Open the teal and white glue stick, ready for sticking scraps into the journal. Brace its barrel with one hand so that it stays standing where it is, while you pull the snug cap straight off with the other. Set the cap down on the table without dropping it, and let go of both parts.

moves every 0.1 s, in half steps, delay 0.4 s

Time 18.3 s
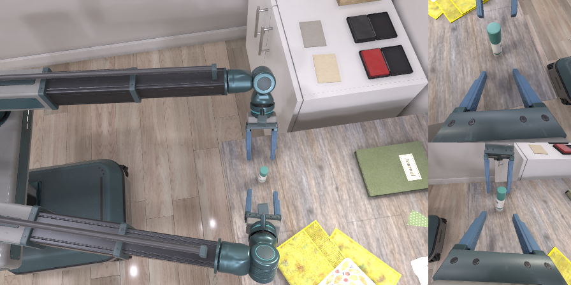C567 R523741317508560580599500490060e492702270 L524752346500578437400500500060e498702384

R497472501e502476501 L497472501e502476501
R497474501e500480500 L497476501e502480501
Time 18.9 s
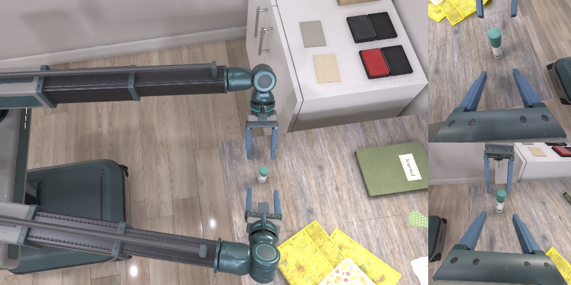C567 R523737317508560580599500490060e492700270 L524748346500578437400500500060e498700384

hold
R499496511 L498498490503500499500
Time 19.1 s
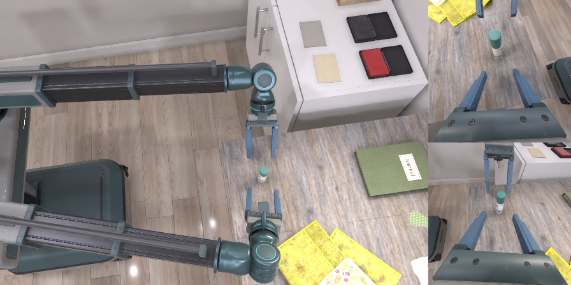C567 R523737317508560580599500490060e492698270 L524748346500578437400500500060e498698384

R501496522 L498500479504500500500
R501498536 L498502466506500501500
R502498543498500499500 L499504458507500499500
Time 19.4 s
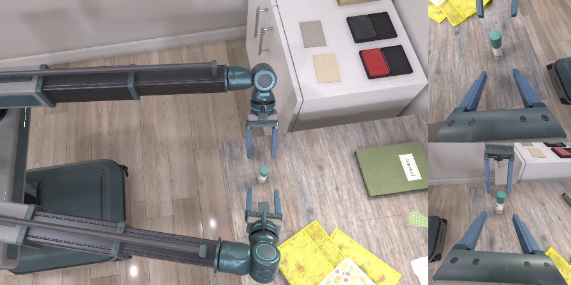C567 R523737317508560580599500490060e492699270 L524748346500578437400500500060e499699384

R502498543 L500504456509500500500
R501498540 L499504458508500502500
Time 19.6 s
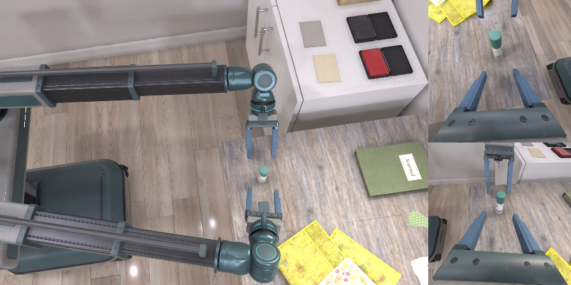C567 R523737317508560580599500490060e492699271 L524748345500578437400500500060e498699383

R501496531499500502500 L500502467506500501500
R501496527 L498500475505500498500
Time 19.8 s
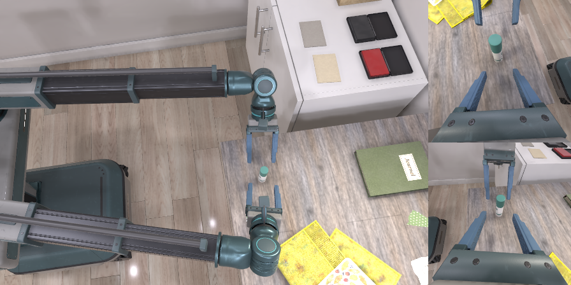C567 R523737321508560579599500490060e493699274 L524749341500579439400500500060e499699379

R501496518 L499498484
R499496511 L498498490
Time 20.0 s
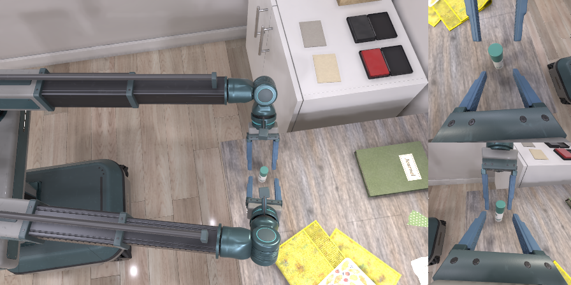C567 R524737326508561579599500490060e493698279 L524750336500581442400500500060e499698373

hold
L498496499500500500500
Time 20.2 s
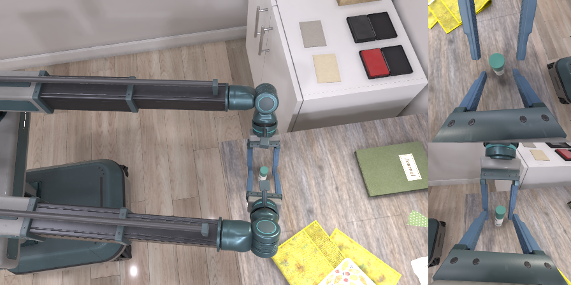C567 R524737330508561579599500490060e493698282 L524751332499583444400499500060e499698368

hold
hold
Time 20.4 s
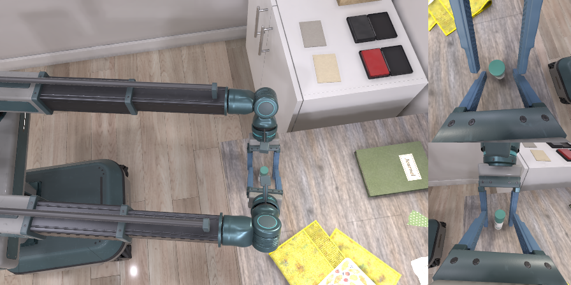C567 R524737332508562578600500490060e494698284 L524751330500583445400500500060e499698366

hold
R497496501498500499460 L497494501500500500460
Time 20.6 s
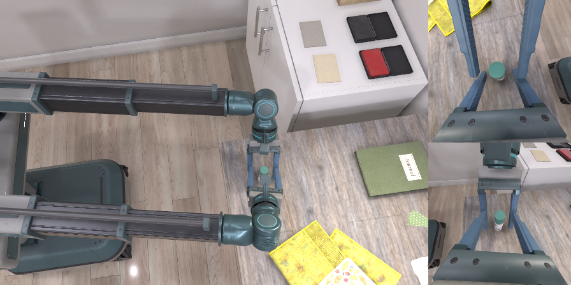C567 R524737332508561579599500490060e494699284 L524751330500583445400500500060e499699366

R497496501498500499460 L497494501500500500460
R499494502500500500460 L499494502500500500460
L500496500
L498496499500500500460
R498496499498500499460 L498494499500500500469
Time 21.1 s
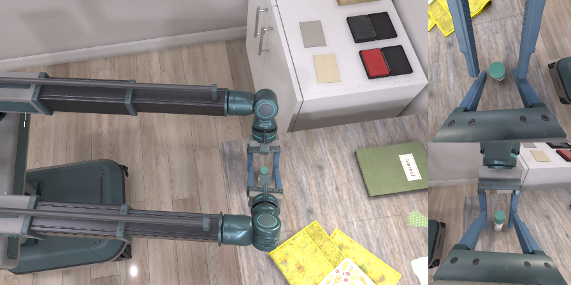C567 R524738332508561579599500490060e494699284 L524751330500583445400500500060e499699365

R498496499498500499464
R497494501
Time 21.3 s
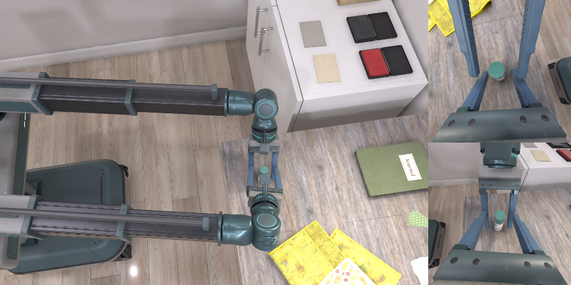C567 R524738332508561579599500490060e494699284 L524751330500583445400500500046e499699366

R497494501500500500500
hold
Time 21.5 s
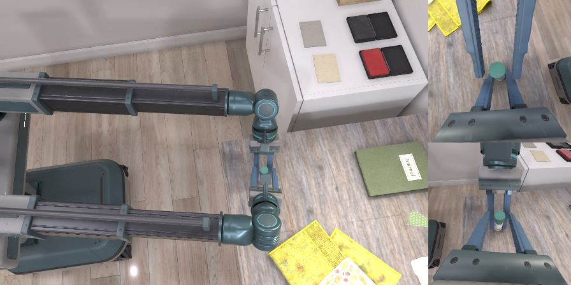C567 R524737332508561579599500490036e494699284 L524751330500583445400500500022e499699365

hold
hold
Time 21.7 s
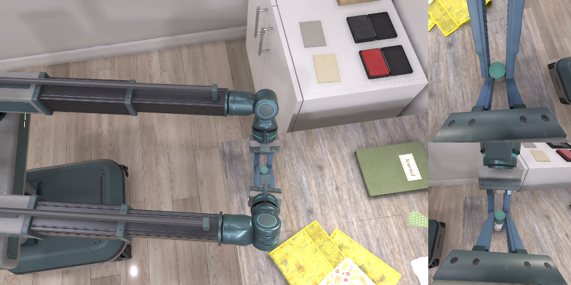C567 R524738332508561579599500490023e494699284 L524751330500583445400500500022e499699365

hold
R498492499503500499500
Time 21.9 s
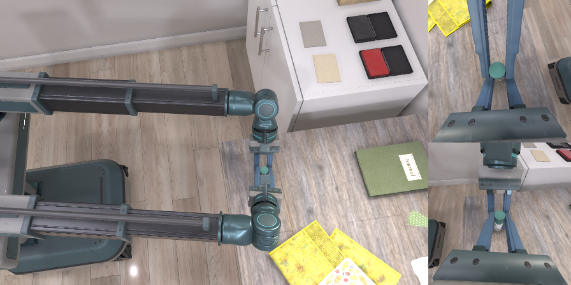C567 R524737332508561578599500490023e494698284 L524751330500583445400500500022e499698365

R498488499504500500500
R498482499507500499500
R498480499510500498500 L497496501
R498478499510500498500
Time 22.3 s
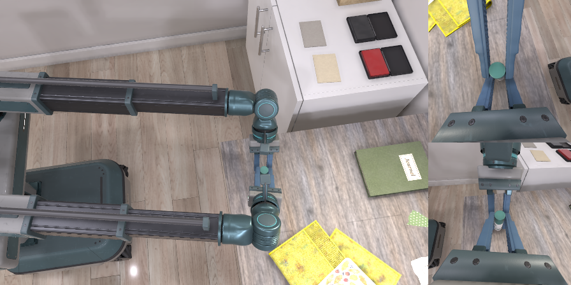C567 R524737332508561578599500490022e494698284 L524751330500583445400500500022e499698365

R498478499512500499500
R497478501509500500500
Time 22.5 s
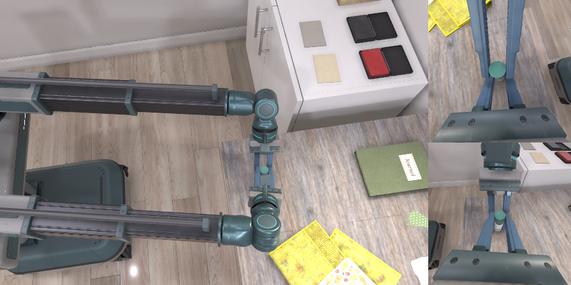C567 R524736332508560580599500490022e494698284 L524751330500583445400500500022e499698365

R497482501507500499500
hold
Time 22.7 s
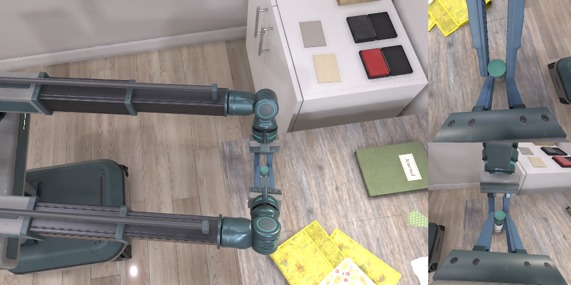C567 R524734332508557582599500490022e493698283 L524751330500583445400500500022e499698365

hold
hold
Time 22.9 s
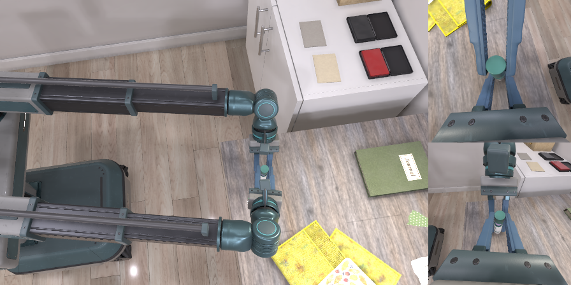C567 R524733332509553584599500490022e493699281 L524751330500583445400500500022e499699365

hold
hold
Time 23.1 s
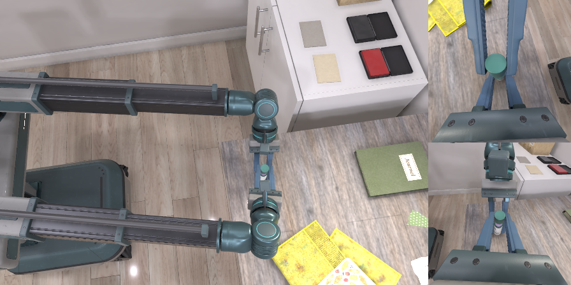C567 R524731332509552585599500490022e493698281 L524751330500583445400500500022e499698365

R497494501
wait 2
R499494497 L500496500500500500538
R500496491
R501496483 L497496501
R503496475
R504500471497500501500
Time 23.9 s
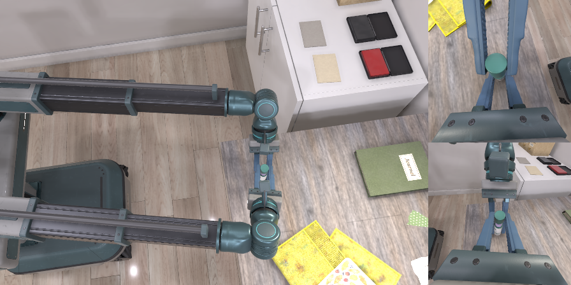C567 R524731332509551585599500490022e493698280 L524751330500583445400500500022e499698365

R505504469496500500500
R506510472491500500500
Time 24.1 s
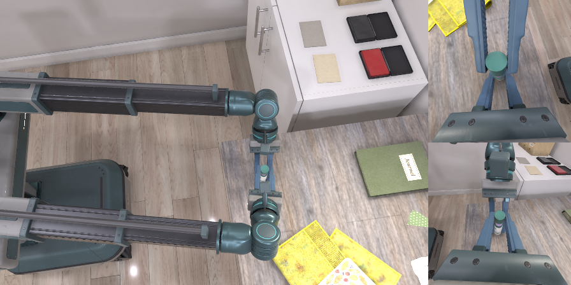C567 R524731331509551585599500490022e493698280 L524751330500584445400500500022e499698365

R504516473488500501500
R503516475488500501500
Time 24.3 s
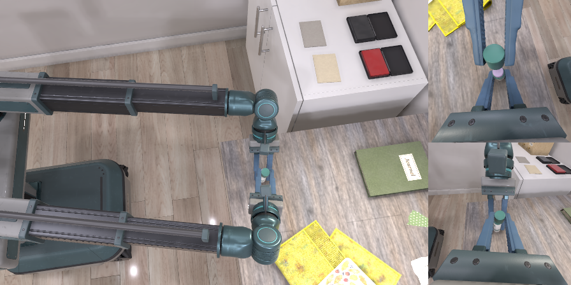C567 R525731328509552585599500490022e494698277 L524751330500584445400500500030e499698365

R503514479490500502500 L499494502
R502508486493500501500 L499488506494500499500
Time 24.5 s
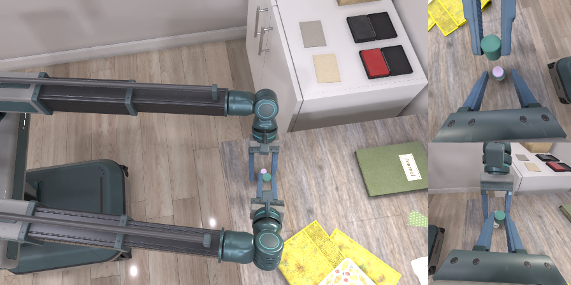C567 R526732325509553584599500490022e494698275 L524751330500584445400500500059e499698365

R500504491496500500500 L499480513487500499500
R500500496 L498468523478500499500
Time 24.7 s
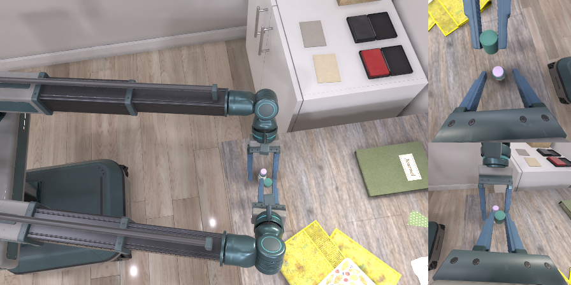C567 R526734322508556582599500490022e495698273 L524751330500584445400500500060e499698365

L498456532471500500500
L498448534469500501500
